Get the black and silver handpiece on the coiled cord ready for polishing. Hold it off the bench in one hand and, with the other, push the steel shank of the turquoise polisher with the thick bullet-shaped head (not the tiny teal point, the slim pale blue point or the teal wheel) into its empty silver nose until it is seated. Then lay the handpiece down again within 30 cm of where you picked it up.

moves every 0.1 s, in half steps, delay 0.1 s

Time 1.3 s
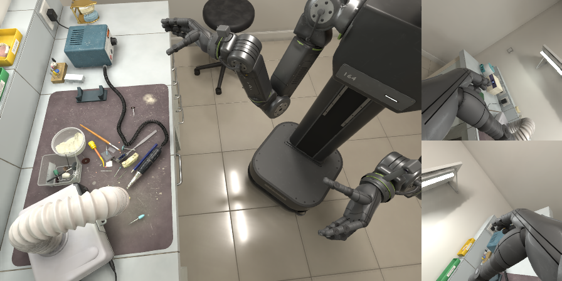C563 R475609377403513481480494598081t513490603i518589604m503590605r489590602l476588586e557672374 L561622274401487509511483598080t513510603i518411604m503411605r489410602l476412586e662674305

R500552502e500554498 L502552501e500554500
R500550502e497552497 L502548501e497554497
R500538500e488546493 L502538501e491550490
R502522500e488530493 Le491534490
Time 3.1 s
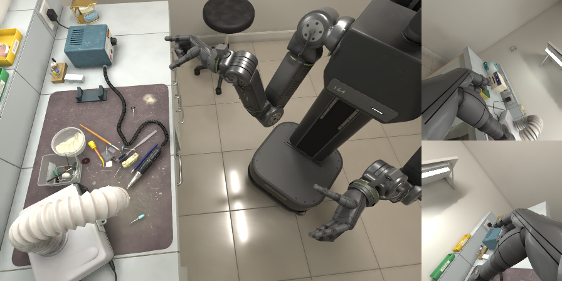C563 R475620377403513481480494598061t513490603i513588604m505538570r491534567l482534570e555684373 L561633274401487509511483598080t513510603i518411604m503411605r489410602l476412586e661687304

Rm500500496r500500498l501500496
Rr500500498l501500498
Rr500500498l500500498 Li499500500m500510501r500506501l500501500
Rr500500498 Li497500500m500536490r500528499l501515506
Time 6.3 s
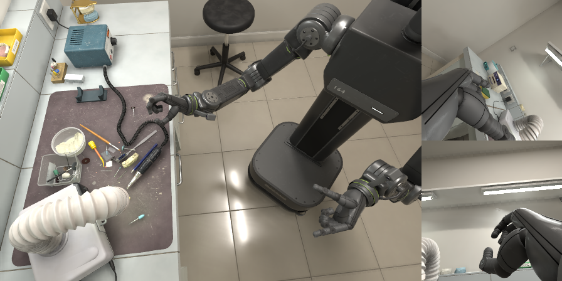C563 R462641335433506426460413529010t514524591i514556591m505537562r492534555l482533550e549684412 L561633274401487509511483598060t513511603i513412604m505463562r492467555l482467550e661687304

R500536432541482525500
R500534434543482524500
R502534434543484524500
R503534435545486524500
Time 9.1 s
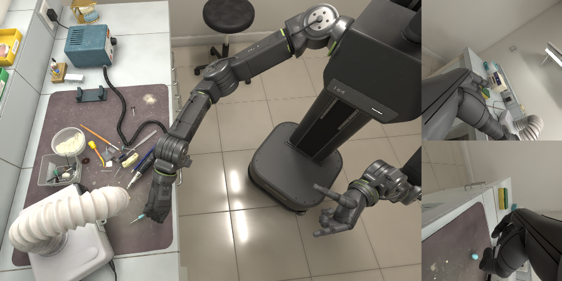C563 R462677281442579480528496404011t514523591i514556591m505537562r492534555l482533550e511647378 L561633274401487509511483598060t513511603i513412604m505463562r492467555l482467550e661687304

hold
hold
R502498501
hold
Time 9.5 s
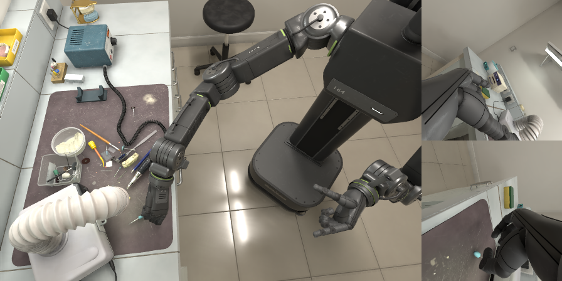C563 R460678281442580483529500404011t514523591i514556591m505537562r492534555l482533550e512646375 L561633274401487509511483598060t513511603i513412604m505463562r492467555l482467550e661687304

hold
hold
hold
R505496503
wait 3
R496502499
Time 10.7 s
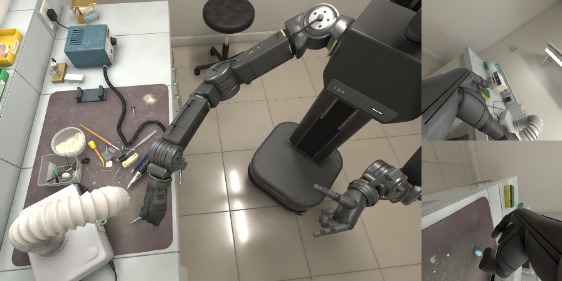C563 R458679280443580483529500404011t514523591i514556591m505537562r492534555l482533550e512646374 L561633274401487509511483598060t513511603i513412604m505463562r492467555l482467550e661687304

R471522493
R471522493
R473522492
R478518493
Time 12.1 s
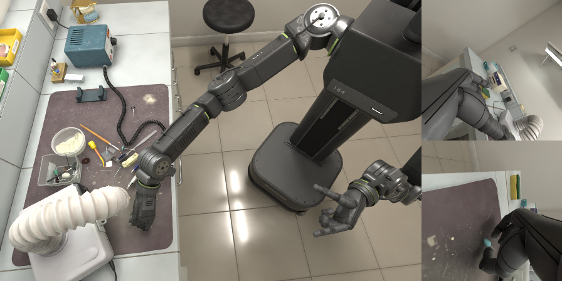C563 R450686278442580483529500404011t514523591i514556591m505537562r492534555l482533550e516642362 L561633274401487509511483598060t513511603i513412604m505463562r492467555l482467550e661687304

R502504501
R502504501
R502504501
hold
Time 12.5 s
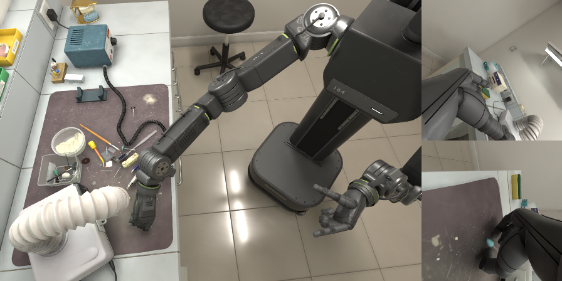C563 R450687278442580483529500404011t514523591i514556591m505537562r492534555l482533550e516642361 L561633274401487509511483598060t513511603i513412604m505463562r492467555l482467550e661687304

hold
hold
R502498501t501499500
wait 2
Ri500500501
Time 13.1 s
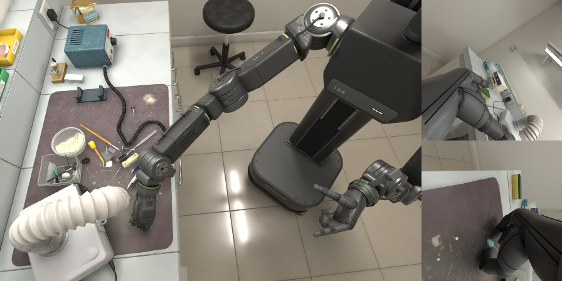C563 R450687278442580483529500404011t514523590i514556591m505537562r492534555l482533550e516642361 L561633274401487509511483598060t513511603i513412604m505463562r492467555l482467550e661687304

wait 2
Rt500504500i500496500
R505500503t500505500i501495500
Ri501495500
Ri501495500
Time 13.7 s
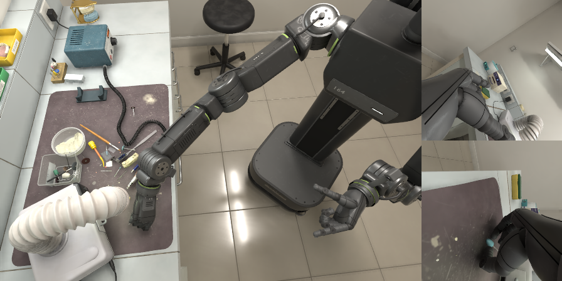C563 R450687277442580483529500404007t515526590i515553592m505537562r492534555l482533550e516642361 L562633274401487509511483598060t513511603i513412604m505463562r492467555l482467550e661687304

Ri501495500
Rt500501500i501495500
Rt500502500i500495500
Rt500503500i500495500
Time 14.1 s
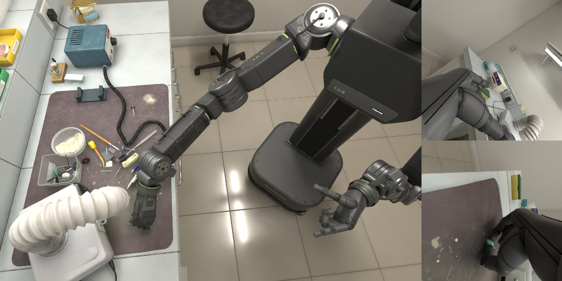C563 R450687278442580483529500404002t515528590i516548592m505537562r492534555l482533550e516642361 L562633274401487509511483598060t513511603i513412604m505463562r492467555l482467550e661687304

Rt500504500i500495500
Rt500501499i500498499
Rt501502498i501497498m500500498r500500498l500500498
Rm500500497l501500498
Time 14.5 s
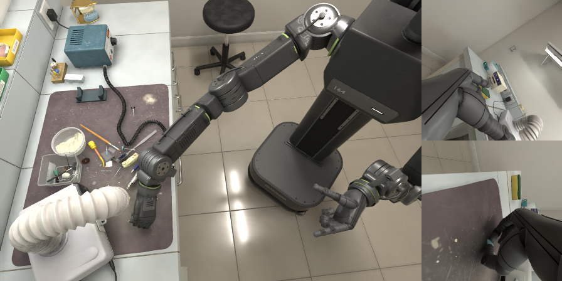C563 R450687278442580483529500404000t515529591i515547592m505537562r492534555l482533550e516642361 L562633274401487509511483598060t513511603i513412604m505463562r492467555l482467550e661687304

Rt500504498i501495498r500500498
Rt500504499m500500497r500500498l501500498
Rm500500497r500500498
Rr500500498l500500498
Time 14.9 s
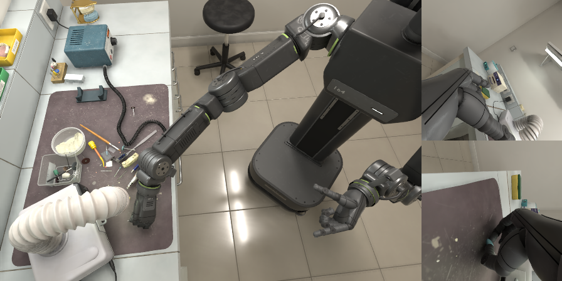C563 R450687278442580483529500404000t515529590i516546592m505537558r492534553l483533547e516642361 L562633274401487509511483598060t513511603i513412604m505463562r492467555l482467550e661687304

hold
Rm500500499r500501498l500501499
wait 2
R500496502
R501492504500502500500
R508484508500510500500
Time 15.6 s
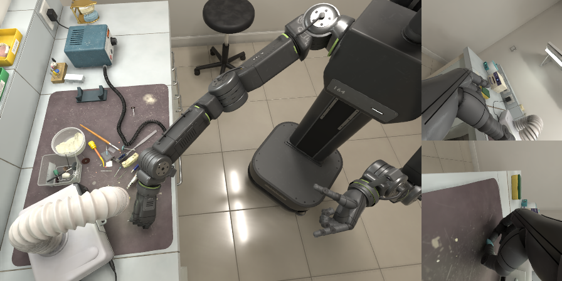C563 R450687278442580483529500404000t515529590i516546592m505537556r492535550l482534546e516642361 L562633274401487509511483598060t513511603i513412604m505463562r492467555l482467550e661687304

R516478517500520500500i500496498l500500499
R526478522500530500500i500497498
R529484526500536500500m500500501l500500501
R531490525500540500500r500500501l500500501
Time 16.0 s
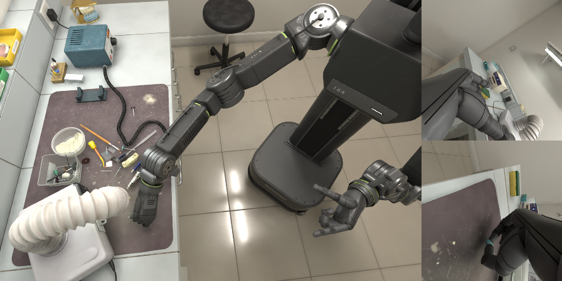C563 R452685280441580488520500402000t515529591i515546592m505537556r492535550l482534545e514644368 L561633274401487509511483598060t513511603i513412604m505463562r492467555l482467550e661687304

R529494524498540500500t500503499
R529498524498540500500
R527498524498540500500i501496498
R526500522500538500500t500504498m500500499r500500499
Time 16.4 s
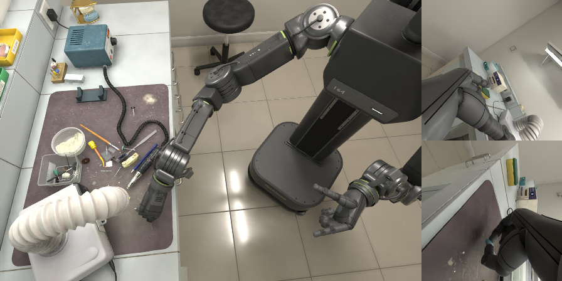C563 R456684284440580501498500400000t515529591i515546592m505537557r492535551l482534546e513649374 L561633274401487509511483598060t513511603i513412604m505463562r492467555l482467550e661687304

R524504521500534500500l500500499
R521510519
R516514517500512502500
R511514512
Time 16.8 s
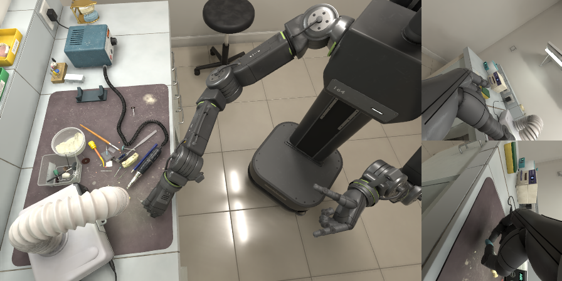C563 R460685288441580512479500402000t514529591i516546592m506537556r492535550l482534545e515652376 L561633274401487509511483598060t513511603i513412604m505463562r492467555l482467550e661687304

R508512506
R505508503t501503499m500500501l501500501
R502504501i500497499
Rt500501500i500499500m500500501l500500501
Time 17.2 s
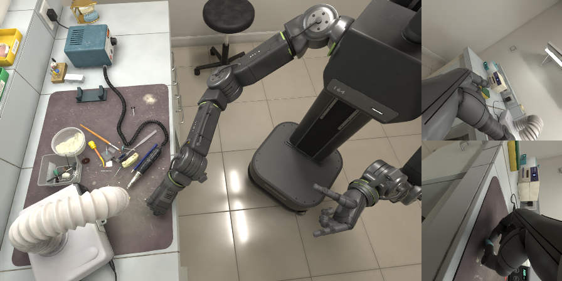C563 R461687289441580514477500403000t514529591i516546592m506537556r492535550l482534545e515653377 L561633274401487509511483598060t513511603i513412604m505463562r492467555l482467550e661687304

Rt500499500i500501500m500500499l499500499
Ri500502500m500500499
Rt500497500i500503500
Rt500497500i500503500
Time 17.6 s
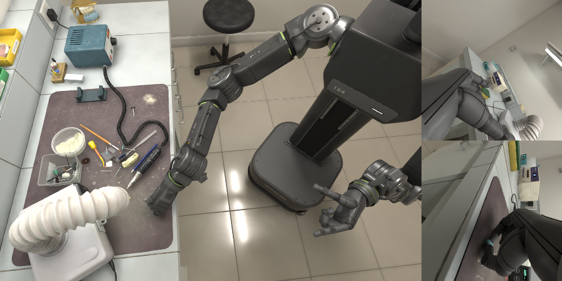C563 R461687289441580514477500403001t514528591i516547592m506537556r492535550l481534545e515653377 L561633274401487509511483598060t513511603i513412604m505463562r492467555l482467550e661687304

Rt500494500i499508500m500500501r500500501l501500501
Ri499510500m500500504r500499502l501499502
Rt500498500i498510500m500500505r500499504
Ri499505500r500499504l501499502
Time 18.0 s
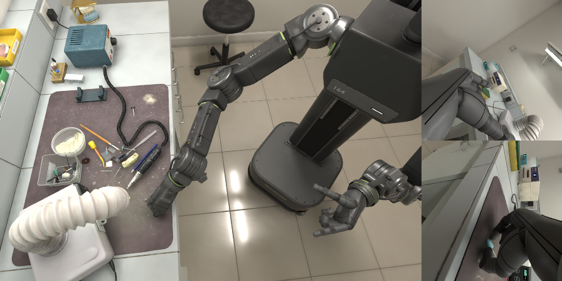C563 R461687289441580514477500403010t514523591i515554592m506537557r492535551l482533546e515653377 L561633274401487509511483598060t513511603i513412604m505463562r492467555l482467550e661687304

Ri499500500m500500503
R500494500499500496500i500497500l500500501
R496490501499500494500r500500501l500500502
R492488502496498484500
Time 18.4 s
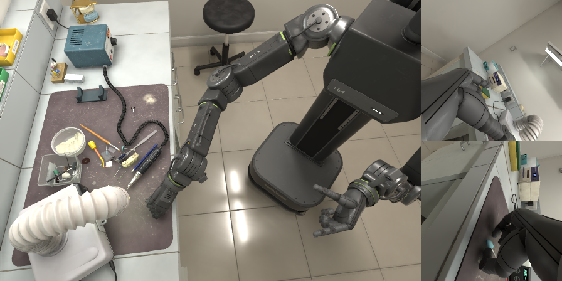C563 R461687289441580514477500403012t514523591i514557592m506537562r492534554l482532548e515653377 L561633274401487509511483598060t513511603i513412604m505463562r492467555l482467550e661687304

R489488505495496479500
R487490505493496471500l500500501
R485494506492496469500
R483496506492496467500
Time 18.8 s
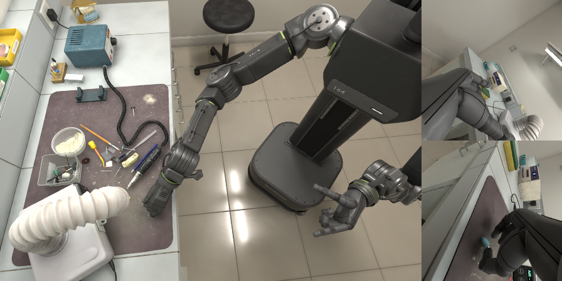C563 R460686290450586511479500402011t514523591i514556592m506537562r492534555l482532549e514651376 L561633274401487509511483598060t513511603i513412604m505463562r492467555l482467550e661687304

R485498506494496468500
R486498503493496473500
R492498502495496481500
R496498501497498488500
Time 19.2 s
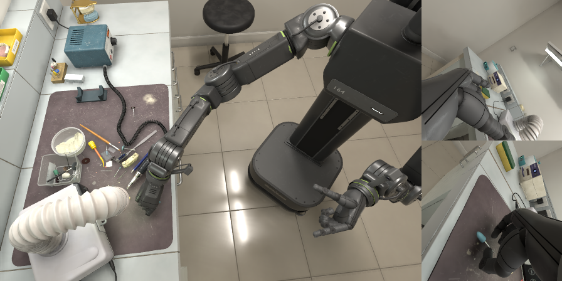C563 R457686290466594507481500402011t514523591i514556592m506537562r492534555l482532550e513648374 L561633274401487509511483598060t513511603i513412604m505463562r492467555l482467550e661687304

hold
R500498502500500498500
hold
hold
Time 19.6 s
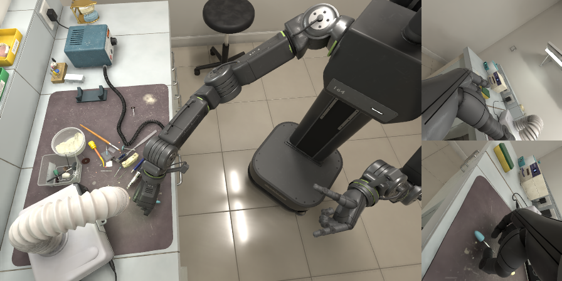C563 R457686290471596505482500402011t514523591i514556592m506537562r492534555l482532550e513647373 L561633274401487509511483598060t513511603i513412604m505463562r492467555l482467550e661687304

hold
R503500503t500501499i500499499
R503502503500502500500t500503499i500496499m500500499r500500499l500501499
R503504505t500500499i500499500m500500501r500500501l500501500
R503506503t500502499i500497499m500500499r500500499l500500499
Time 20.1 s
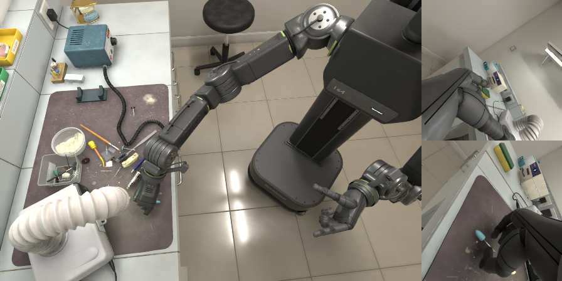C563 R457687290471596505482500402008t514525590i515554591m506537562r492534555l482533549e513647373 L561633274401487509511483598060t513511603i513412604m505463562r492467555l482467550e661687304

R502506501t500500501i500500501m500500501r500500501l500500501
R502506501t500501500i500498500
R502506501t500502500i500497500m500500498r500501498l500500499
R502506501t500501500i500501500m499500500r499500500l501500500
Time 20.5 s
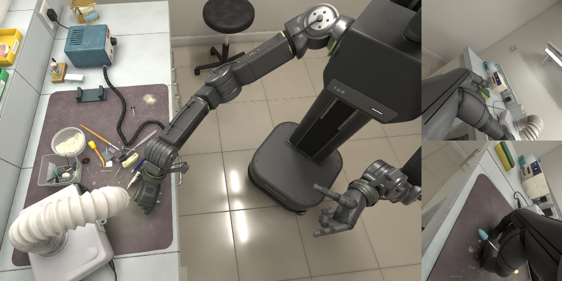C563 R457688291471596505481500402007t514525590i515553591m506536562r492534555l482533550e513648373 L561633274401487509511483598060t513511603i513412604m505463562r492467555l482467550e661687304

R502498501i500501500
Rt500499501i500502501m500500502r500500501l500500501
Rr500500501
Ri499502501
Ri499502501
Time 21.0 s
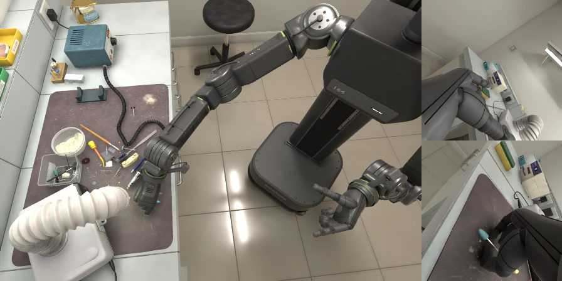C563 R457688291471596505481500402007t514526591i515553591m505536563r491534556l482533550e513648373 L561633274401487509511483598060t513511603i513412604m505463562r492467555l482467550e661687304

hold
Rt500501500i500499501
Rt500505500i500495501
hold
Ri501495500
Rt500502500i501494500
Rt500502500i501494500
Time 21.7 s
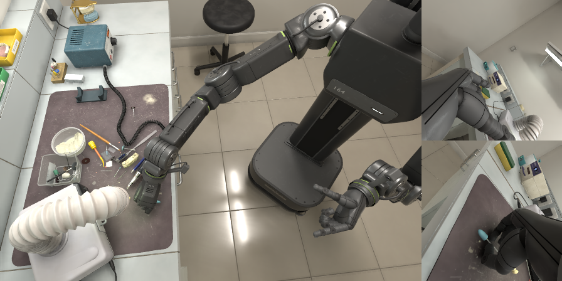C563 R457688291471596505481500402000t514530591i515549592m505537563r491534556l482533550e513648373 L561633274401487509511483598060t513511603i513412604m505463562r492467555l482467550e661687304

Rt500502500
Rt500503500i500496500
Rt500504500
Rt500501499i500498499m500500499
